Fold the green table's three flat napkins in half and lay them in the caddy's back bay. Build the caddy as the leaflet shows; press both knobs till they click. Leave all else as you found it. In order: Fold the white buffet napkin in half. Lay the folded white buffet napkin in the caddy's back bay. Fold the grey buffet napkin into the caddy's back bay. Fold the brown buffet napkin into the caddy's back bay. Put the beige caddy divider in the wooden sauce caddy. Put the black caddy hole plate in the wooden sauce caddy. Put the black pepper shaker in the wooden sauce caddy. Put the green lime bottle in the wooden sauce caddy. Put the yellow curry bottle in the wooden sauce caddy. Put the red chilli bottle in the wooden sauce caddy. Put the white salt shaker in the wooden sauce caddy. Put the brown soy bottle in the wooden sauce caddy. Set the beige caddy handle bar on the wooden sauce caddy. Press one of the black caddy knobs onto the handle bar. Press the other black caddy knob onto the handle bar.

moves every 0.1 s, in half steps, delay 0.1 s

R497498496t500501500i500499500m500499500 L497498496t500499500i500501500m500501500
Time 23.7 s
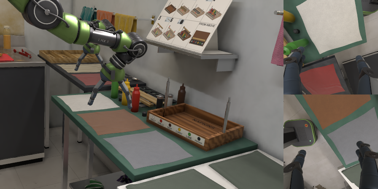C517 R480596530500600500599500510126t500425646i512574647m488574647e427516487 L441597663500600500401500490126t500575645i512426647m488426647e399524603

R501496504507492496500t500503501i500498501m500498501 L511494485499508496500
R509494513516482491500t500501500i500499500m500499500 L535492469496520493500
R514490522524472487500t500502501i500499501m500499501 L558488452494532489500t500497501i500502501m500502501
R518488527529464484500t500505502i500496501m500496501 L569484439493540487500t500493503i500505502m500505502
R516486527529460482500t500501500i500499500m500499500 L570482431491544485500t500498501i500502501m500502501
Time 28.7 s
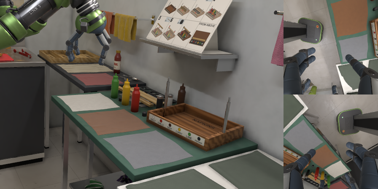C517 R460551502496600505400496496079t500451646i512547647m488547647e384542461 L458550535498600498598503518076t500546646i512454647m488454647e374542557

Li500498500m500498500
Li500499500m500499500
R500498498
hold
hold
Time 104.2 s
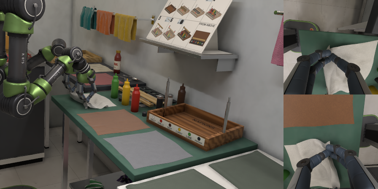C517 R444624614503600502415503447000t500493641i512497644m488503644e388609538 L419624654503600502585497553000t500504645i512492642m488495648e326609640

R489528494497500505500 L488528492497500505500
R493522495 L493520495
L495512497
hold
hold
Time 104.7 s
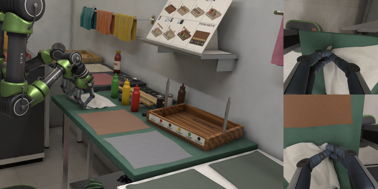C517 R442630613500600500415500447000t500493641i512497644m488503644e386609536 L417630653500600500585500553000t500504645i512492642m488495648e323609640

R498500498
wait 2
R498502498 L498502498
R498504498 L497504496m500523488
R495504497t500509497i500494497m500492496 L495504497t500483490i500503500m500517491
R493502497t500500502i500507501m500502500 L493504495t500497497i500500503m500504496
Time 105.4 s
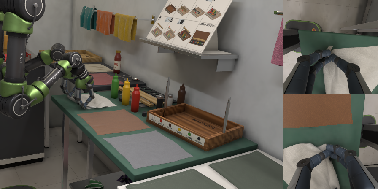C517 R441630613500600500415500447000t500493641i512497644m488504644e386608535 L416630653500600500585500553000t500504645i512492642m488495648e323609640

R493502495t500493504i500515503m500509502 L493502495t500509500i500495504m500493498
R493500495t500491504i500515502m500510502 L491502496i500498504m500495499
R491500494t500488504i500513502m500511502 L491500496t500514501i500493502m500489499
R491500494t500492502m500506501 L491500494t500507501i500496501m500494500
R491500494t500490501i500507500m500506500 L493498493t500507500i500494500m500493500
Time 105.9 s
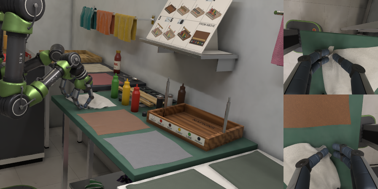C517 R440631612500600500415500447012t500485646i512513647m488514647e385608534 L415631652500600500585500553011t500515645i512487647m488487646e321608640

R493500495i500504500m500503500 L493498493
R493500495t500490500i500505500m500505500 L493498495t500505500i500494500m500494501
R493500495t500491500i500504500m500504500 L491500496
R491500496t500491500i500505500m500505500 L491500496t500505500i500494500m500494500
R491500496t500492500i500505500m500505500 L491500494i500496500m500496500
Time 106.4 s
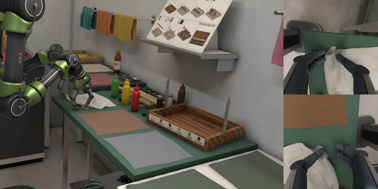C517 R439631611500600500415500447030t500473646i512520647m488521647e385608533 L414631651500600500585500553025t500522646i512479647m488479647e320608640

R491500496t500493500i500505500m500505500 L493498493t500505500i500495500m500495500
R491500496i500504500 L493498493
R493500495t500499500
Rt500501500m500501500
R498494498t500503500 L498494498
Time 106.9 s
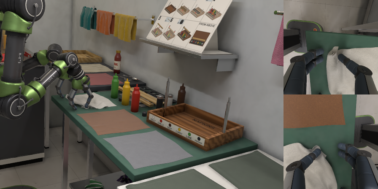C517 R438631610500600500415500447043t500466646i512526647m488526647e384608531 L413631650500600500585500553036t500527646i512474647m488474647e318608640

R500486498t500504500 L498486500
R500476498t500504500 L498476500
R500466498t500504500 L498468500
R498462498 L500462498
R500460502 L500458500
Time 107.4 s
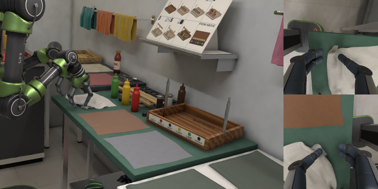C517 R438627610500600500415500447038t500471646i512527647m488526647e385608532 L412627650500600500585500553037t500527646i512474647m488474647e319608640

R506462509 L507462507
R516468517 L515466515
R527476523 L527476523
R536484527 L536484527
R542492528 L542494528
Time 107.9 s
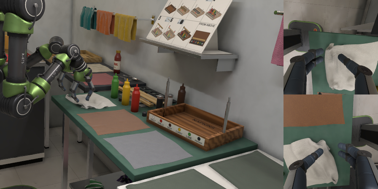C517 R439621612500600500415500447037t500472646i512527647m488526647e388609538 L414621652500600500585500553037t500527646i512474647m488474647e325609640

R544498528 L542500528
R540502525 L540504525
R533504520 L533504522
R523504514 L524504516
R514504509 L514502509
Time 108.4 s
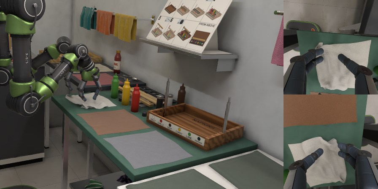C517 R448621618499600500415499447037t500472646i512527647m488526647e392609546 L423621658500600500585500553037t500527646i512474647m488474647e334609640

R507502505 L507502505
hold
hold
hold
R501500504500498500500 L502500498
R504504509 L505502497500498500500
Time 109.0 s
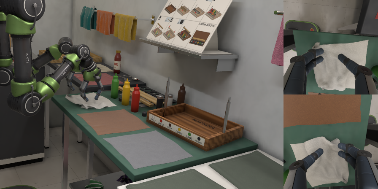C517 R449622619500600500415500447037t500472646i512527647m488526647e393609548 L425622659500600500585500553037t500527646i512474647m488474647e336609640

R507508517500496500500 L509506496
R512512520500496500500 L513512495500496500500
R513516522500496500500 L515516495500496500500
R513520522500496500500 L513522495500496500500
R507526517 L509526496500496500500
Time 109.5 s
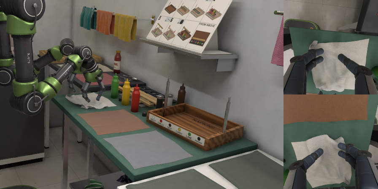C517 R452624622499600500416499445037t500472646i512527647m488526647e395609550 L427624658500600500584500554037t500527646i512474647m488474647e337609640

R504530511 L505530497
R501530506500498500500 L504528497
R500526502 L500526498
R500520500 L500520500
R500516498 L498516500
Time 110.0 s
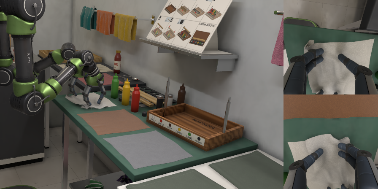C517 R453629624499600499417499444037t500472646i512527647m488526647e395609550 L428629658500600500583501556037t500527646i512474647m488474647e336609640

hold
hold
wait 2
L500500498
R498502500 L500502498
R498504500 L500504498
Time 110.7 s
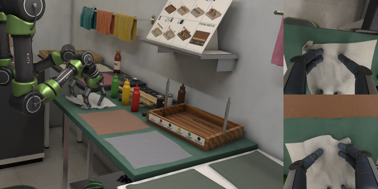C517 R453631624499600499417499444037t500472646i512527647m488526647e394609549 L428631658500600500583500556037t500527646i512474647m488474647e335609640

R498506498 L498506498
R498508498 L498506498
L498508498
R498506498t500501500
L500506500m500499500
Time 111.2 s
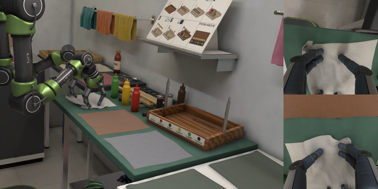C517 R453631624500600500417500444037t500472646i512527646m488526647e394609549 L428631658500600500583500555037t500528645i512474647m488474647e335609640

hold
hold
Rt500505500i500496500m500496500 L498504498t500496500i500504500m500504500
R498504500m500495500 Li500505500m500505500
Rt500505500i500495500m500495500 Lt500495500
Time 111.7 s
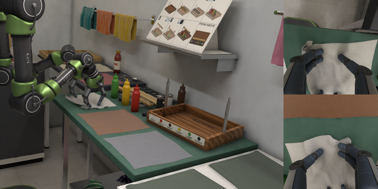C517 R453631624500600500417500444035t500472646i512526646m488525647e394609549 L428631658500600500583500556035t500526645i512474647m488475647e335609640

R498504498t500500499i500495500m500495500 Lt500495500i500505500m500505500
Rt500499500i500495500m500495500 Lt500495500i500501500m500505500
R497506496i500495500m500495500 Lt500495500m500505500
Ri500495500m500495500 Lt500494500m500505500
Ri500495500m500494500 Lt500499500m500505500
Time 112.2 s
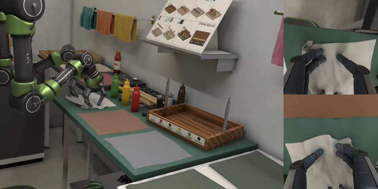C517 R453631624500600500417500444030t500472646i512519647m488520647e394609549 L428631658500600500583500556028t500523646i512474647m488482647e335609640

Ri500495500m500499500 L498506498m500505500
R500504500i500495500 Lm500505500
Ri500495500m500499499 Lm500505500
Ri500495500 Lm500505500
Ri500495500 Lm500505500
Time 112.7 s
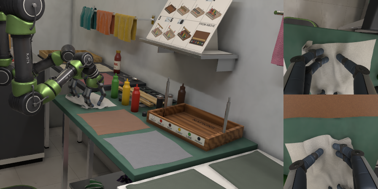C517 R453631624500600500417499444026t500473646i512512647m488519647e394609549 L428631658500600500583500556024t500523646i512474647m488489647e335609640

R498504498i500495500 L498504498m500505500
Ri500495500 Lm500505500
R498506498i500494500 Lm500506500
Rt500505499i500496498m500497499 Lm500506500
R500506500t500515496i500489495m500490497 Lt500493498i500505499m500504498
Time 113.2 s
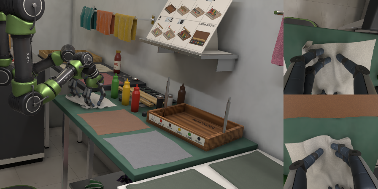C517 R452631624500600499417499444024t500472646i512508647m488518646e394609549 L428631658500600500583500556021t500523646i512474647m488495647e335609640

R500504500t500523491i500483491m500483494 L500506500t500484494i500512497m500511494
Rt500523491i500484492m500483494 Lt500477490i500519494m500517490
R498500498t500516493i500488494m500487495 Lt500480490i500519493m500516491
R498502498i500488495 Lt500484493i500513496
Rm500493498 Lm500515492
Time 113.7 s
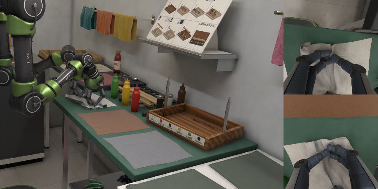C517 R453632624499600499417499444000t500489641i512499643m488503641e394609549 L428632658500600500583501556000t500509641i512492641m488501644e335609640

R500504500t500513495i500487495 L498502498m500516492
R500504500i500487494m500493497 L498504500t500485493
R500506500t500514494m500492497 Li500505499m500517492
Rt500515493i500486493m500491496 L498506500t500484492i500505498
Li500506498
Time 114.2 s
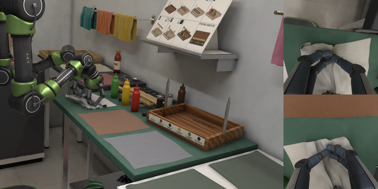C517 R453632624500600499417499444000t500489642i512498644m488503643e394609548 L428632658500600500583500556000t500509642i512493642m488502645e335609640

R500504500
L500504500
hold
Ri500486493
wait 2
R500498498 L498498500
R500490498 L498490500500498502500
R498476498502498500500 L500478502500496502500
R498462498 L500466502
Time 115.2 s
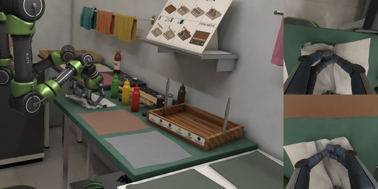C517 R453632624499600499417499444000t500489642i512497644m488502642e394609548 L428631658500600500583500556000t500509642i512493642m488502645e335609640

R498454498m500491496 L500456502t500484492i500506497
R500452498504498497500i500486492 L500452500502498498500
R502452500503500495500 L504452501505500495500
R504452501505500493500 L507454503507500493500
R505452503506502491500 L509454504508502490500
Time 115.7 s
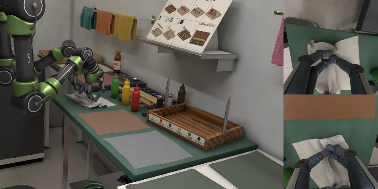C517 R453624624501600501418501443000t500489642i512497644m488502643e395609550 L429624658500600500582500557000t500505641i512493642m488504645e339609641

R507454505510502488500 L509454506508502488500
R509454506509502486500 L512454508509502486500
R509456506509502484500 L512454510509502484500
R512456508509502484500 L514456509511502484500
R512458508511502484500 L516456511511502484500
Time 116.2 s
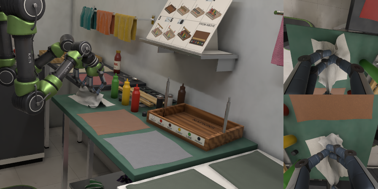C517 R455615625508599506418510444000t500489642i512497644m488502643e396609552 L431615660508600506582490556000t500505641i512493642m488504645e340609641

R514458509511504484500 L518460511511502484500
R516460509511504484500 L519460513511502484500
R518462511511504484500t500515493 L521462514511504484500
R518464511511504484500 L523464514511504484500
R518468511511502485500 L523468514511504485500
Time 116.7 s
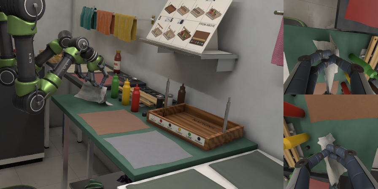C517 R458607627519597513418523447000t500489642i512497644m488502643e396609552 L435607662519597513581477553000t500505641i512493642m488504645e341609641

R516472511509502486500 L521472512509502486500
R514480509508502488500 L516478511508502488500
R509484506 L512484508
L505490505503502495500
R502494502t500515493
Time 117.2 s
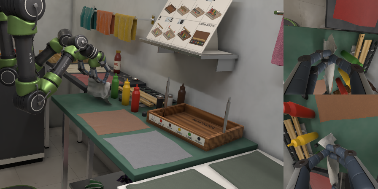C517 R461602629528594518420533450000t500489642i512497644m488502643e396609553 L439602665527595518580468550000t500505641i512493642m488504645e343609641

R500498500502500498500 L500498500
hold
Ri500485492
hold
hold
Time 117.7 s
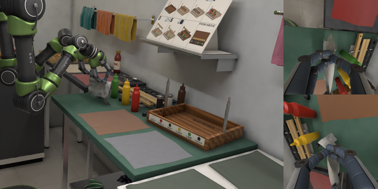C517 R462602629529594519420534450000t500489642i512497644m488502643e396609553 L440602665528594518580467550000t500505641i512493642m488504645e343609641

R498494498 L498494500
R498480498t500516493e503482504 L498480500e500482500
R498460498e503464505 L498460500e502464500
R500442500e503448505 L498444498e502448500
R498436500t500516492m500490495e503442505 L498438498e502442500
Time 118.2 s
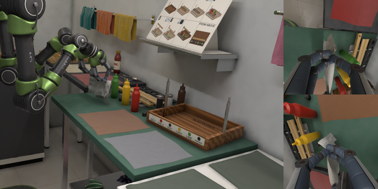C517 R462600629529594519420534450000t500489642i512497645m488502643e397607553 L440600665528594518580466550000t500505641i512493642m488504645e343607641

R498440498e500442502 L498442498e498442500
R498456498e497448496 L498456498e494450499
hold
hold
hold
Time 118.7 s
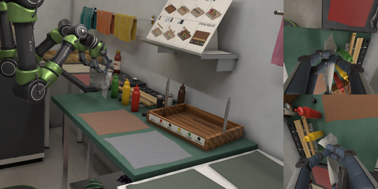C517 R462590629529594519420534450000t500490642i512497645m488502643e396597553 L440590665528594518580467550000t500505641i512493642m488504645e343597641

hold
hold
hold
hold
R505500503 L505500503
R509504506 L509504506500500498500
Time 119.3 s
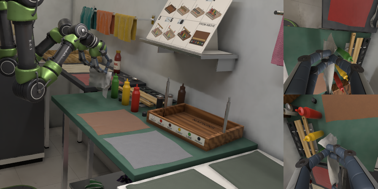C517 R462589629529594519420534450000t500490642i512497645m488502643e396597553 L440590665528594518580467550000t500505641i512493642m488504645e343596641

R519510513 L519510513
R525516515 L524516516
R528522517 L526522517
R525528515 L525526515
R516534511498500500500 L518532511
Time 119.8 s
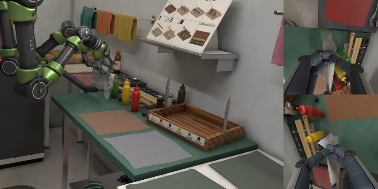C517 R466592632529594518420534450000t500490642i512497645m488502643e398596554 L444592668529594518580466550000t500505641i512493642m488504645e344596641

R509538506 L509538506
R500542500498500502500 L500542500500498500500
R493542495498500502500 L493542497498498502500
R488542492497500505500 L488542492497500505500
R486540491497500505500 L486540491497500505500
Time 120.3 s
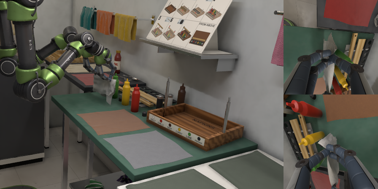C517 R467600633528595517420533450000t500490642i512497645m488502643e397597553 L445600669528594518580467550000t500505641i512493642m488504645e342597641

R484540489497500505500 L482540489497500505500
R479538488497500507500 L479538488497500507500
R476534484495500507500 L476536484495500507500
R472532483 L474532483
R470532482495500505500 L472532481495500505500
